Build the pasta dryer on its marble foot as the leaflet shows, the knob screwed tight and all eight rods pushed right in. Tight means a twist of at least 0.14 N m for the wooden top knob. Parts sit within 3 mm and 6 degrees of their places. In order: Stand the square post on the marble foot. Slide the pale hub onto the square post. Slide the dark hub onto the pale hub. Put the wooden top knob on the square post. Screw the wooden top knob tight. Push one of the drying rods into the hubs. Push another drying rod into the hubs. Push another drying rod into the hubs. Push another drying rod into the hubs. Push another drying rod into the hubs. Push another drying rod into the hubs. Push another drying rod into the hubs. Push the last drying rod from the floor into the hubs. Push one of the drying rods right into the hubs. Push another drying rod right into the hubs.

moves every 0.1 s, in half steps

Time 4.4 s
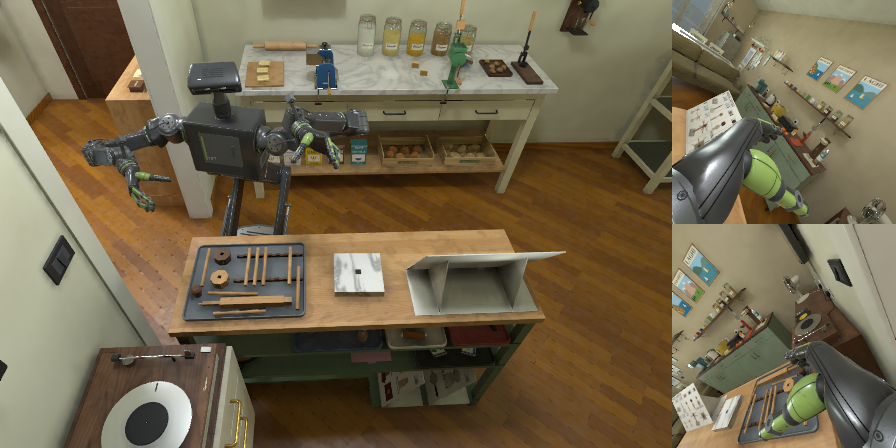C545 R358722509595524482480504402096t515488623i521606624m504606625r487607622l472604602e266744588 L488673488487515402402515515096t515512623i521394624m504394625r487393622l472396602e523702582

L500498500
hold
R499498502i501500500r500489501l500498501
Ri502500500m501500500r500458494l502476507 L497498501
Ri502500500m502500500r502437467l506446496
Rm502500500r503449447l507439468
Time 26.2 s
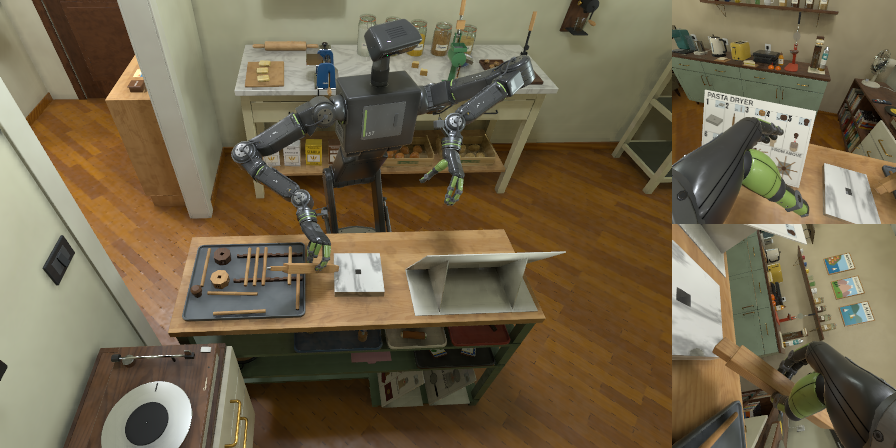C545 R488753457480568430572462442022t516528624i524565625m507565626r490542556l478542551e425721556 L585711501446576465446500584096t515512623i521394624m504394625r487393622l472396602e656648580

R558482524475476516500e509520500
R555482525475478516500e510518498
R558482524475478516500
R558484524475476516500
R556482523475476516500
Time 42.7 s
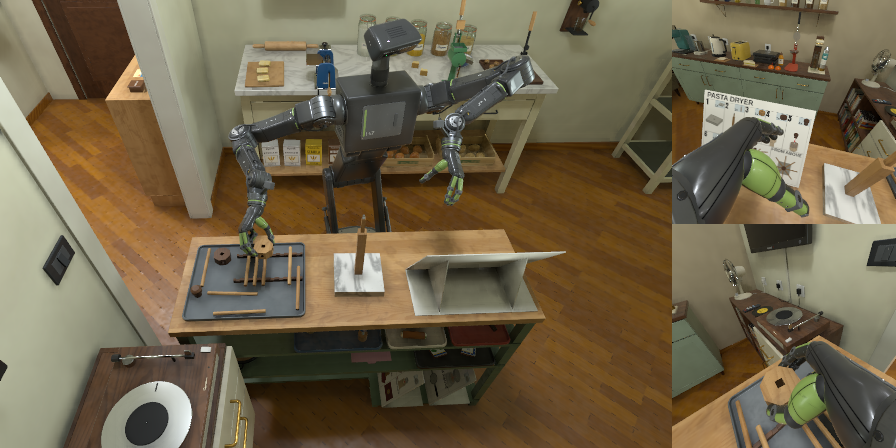C545 R449742467546571447425500434052t515512624i524579625m506579626r490543556l478542551e418719580 L585711501446576465446500584096t515512623i521394624m504394625r487393622l472396602e656648580

R588446508500496500500e492464460
R587444510500496500500e494454452
R589444511501496498500e493434444
R588444508499496497500e497408437
R588444508e506380433
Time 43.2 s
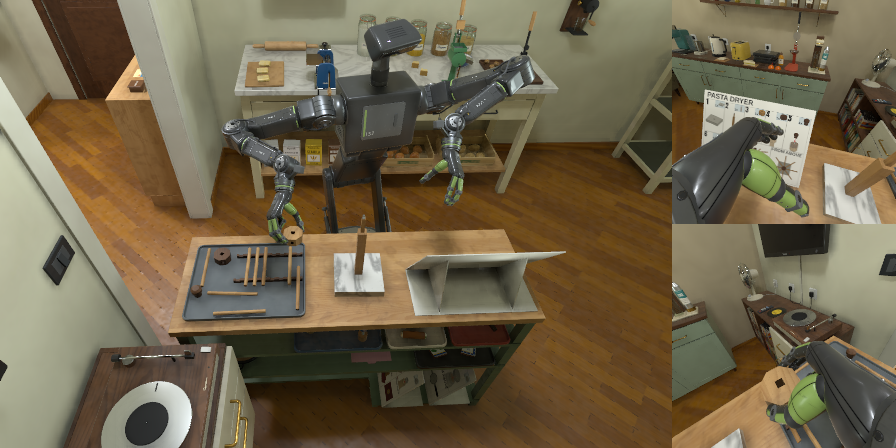C545 R471729469548571448427500432052t515512624i524579625m506579626r490543556l478542551e416702566 L585711501446577465446500584096t515512623i521394624m504394625r487393622l472396602e656648580

R586442509500498500500e517362434
R585444511500496500500e536366437
R587444510e547382441
R589444511500496500500
R589444511
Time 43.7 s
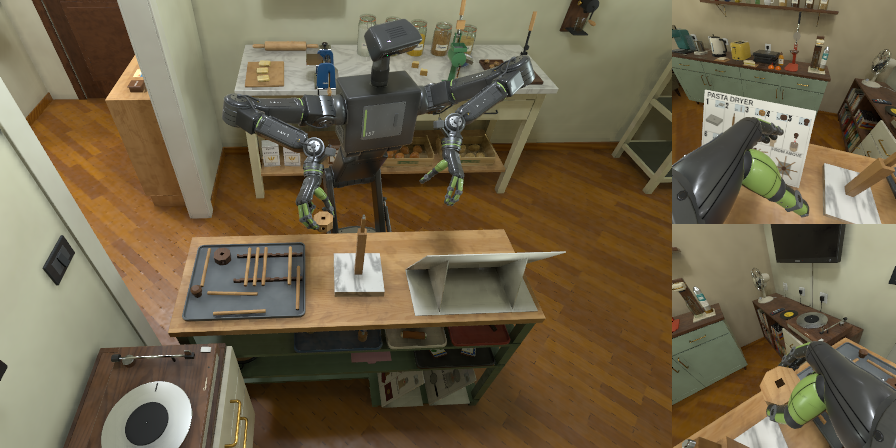C545 R498713471550571450429500430052t515512624i524579625m506579626r490543556l478542551e426667548 L585711500446577465446500584096t515512623i521394624m504394625r487393622l472396602e656648580

R589442511500498500500
R588444508500496500500
R581452509
R572464509e558460472
R551484507498498499500e537488472
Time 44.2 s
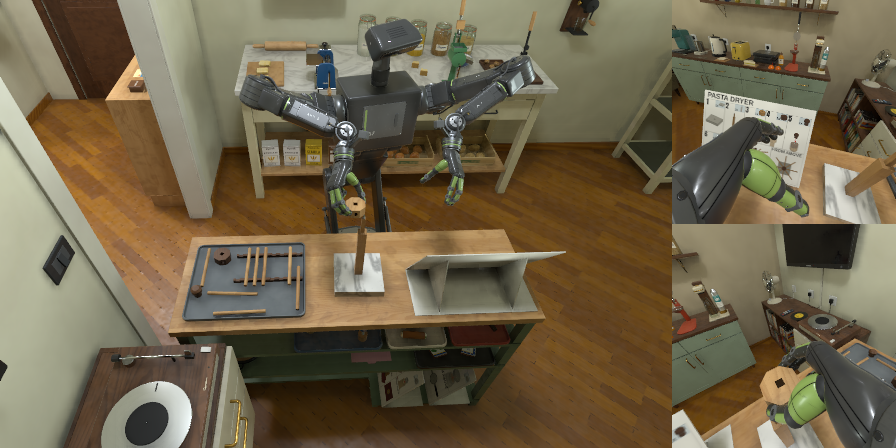C545 R521700473550571451430500428052t515512624i524579625m506579626r490543556l478542551e445648538 L585711501446576465446500584096t515512623i521394624m504394625r487393622l472396602e656648580

R528506506e519506476
R514514503e510510481
R504514502
R499510502
hold
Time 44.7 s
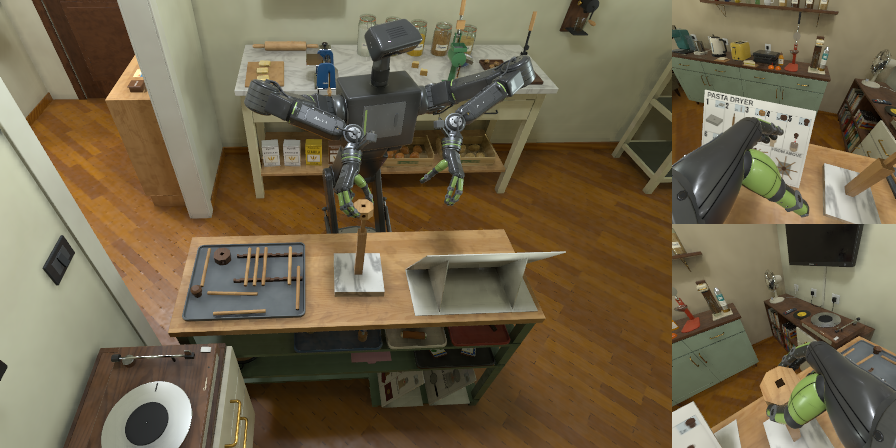C545 R525704473551571451431500428052t515512624i524579625m506579626r490543556l478542551e448649534 L585711501446576465446500584096t515512623i521394624m504394625r487393622l472396602e656648580

hold
hold
R504504502503498499500
R506512501504498500500
R504516502
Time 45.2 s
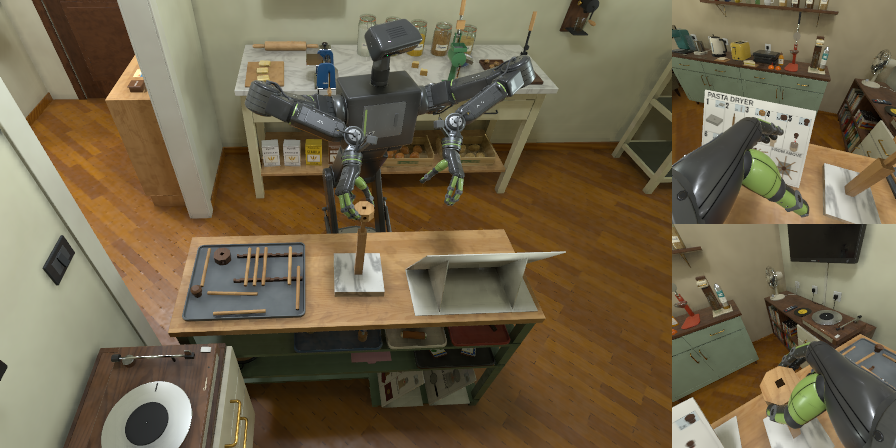C545 R526706473551572453431501427052t515512624i524579625m506579626r490543556l478542551e449650533 L585711501446576465446500584096t515512623i521394624m504394625r487393622l472396602e656648580

R501514503502500501500e499516488
hold
R499500502
hold
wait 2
R501498503498500499500
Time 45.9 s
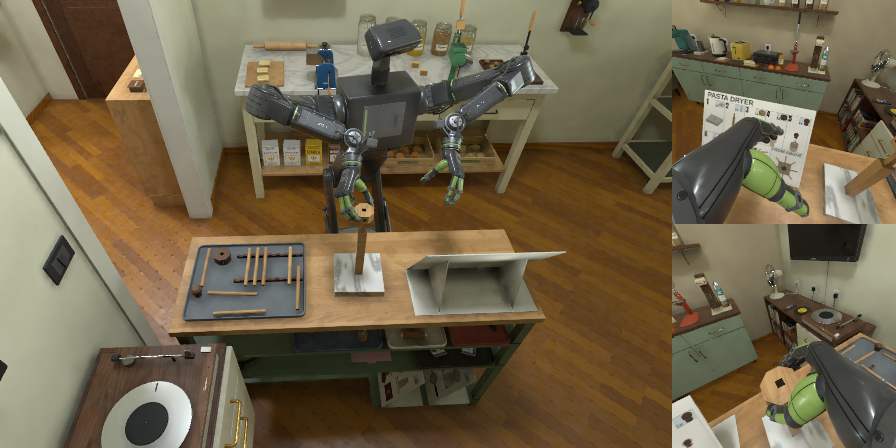C545 R526708473551572453431501427052t515512624i524579625m506579626r490543556l478542551e449652532 L585711501446576465446500584096t515512623i521394624m504394625r487393622l472396602e656648580

R499500502
R499504502
R501506503
R501508503
R501508503
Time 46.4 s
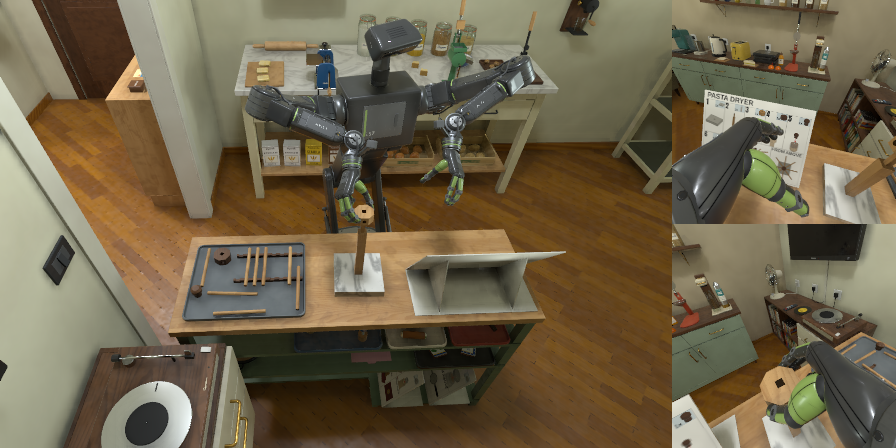C545 R526709473551571453431501427052t515512624i524579625m506579626r490543556l478542551e449653531 L585711501446576465446500584096t515512623i521394624m504394625r487393622l472396602e656648580

R501510503
R499510502
R498508504
R498508504
R499508502
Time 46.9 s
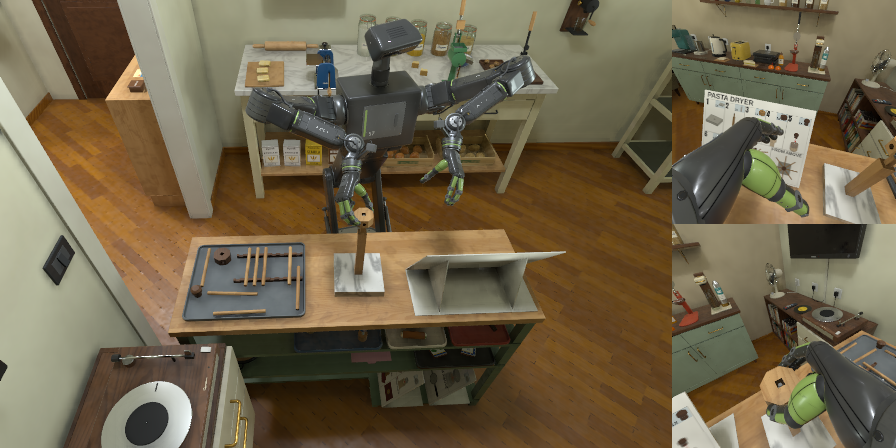C545 R526712473551571453431501427052t515512624i524579625m506579626r490543556l478542551e449654530 L585711501446576465446500584096t515512623i521394624m504394625r487393622l472396602e656648580

R501508503
R501508503
R501510503
R501508503
R499508502
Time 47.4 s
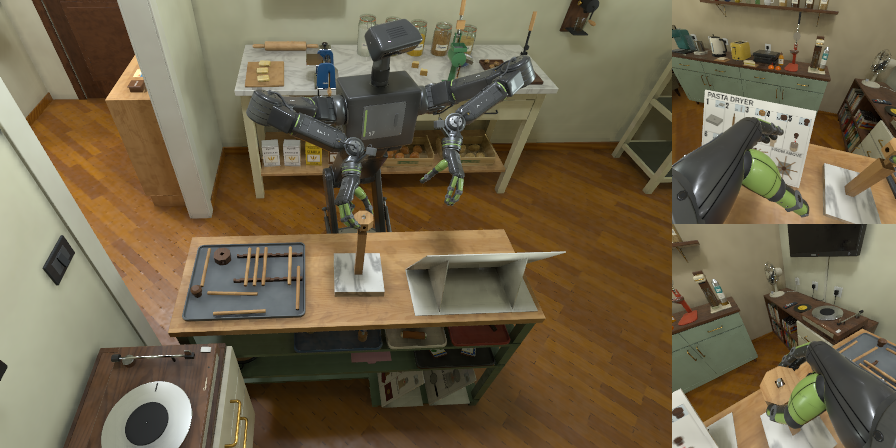C545 R526715473551571453431501427052t515512624i524579625m506579626r490543556l478542551e450655529 L585711501446576465446500584096t515512623i521394624m504394625r487393622l472396602e656648580

R499508502
R501508503
R500508504
R498510504
R499510502
